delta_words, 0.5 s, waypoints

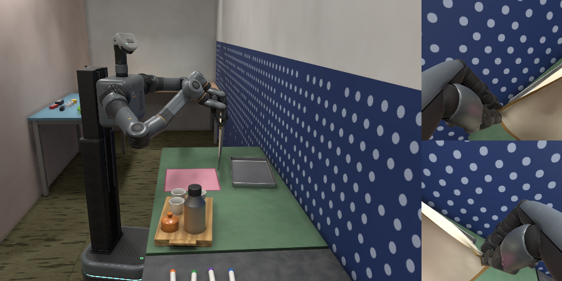R 59 420 1575, 20 98 0, 98 -20 -3, 0, tips 16 38 124, 24 50 125, 6 49 125, -14 43 56. L 66 407 1809, 20 98 -1, -98 20 4, 0, tips 16 -39 124, 24 -50 125, 6 -46 124, -14 -43 56. Base. Camera 736, 1 31 95, 100 -2 0

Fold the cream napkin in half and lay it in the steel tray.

R right 8 down 35 away 1t502514496i499492497m500495497r500500500 L right 7 down 30 away 1t502488496i499508497m500504498r500500500 B500500500
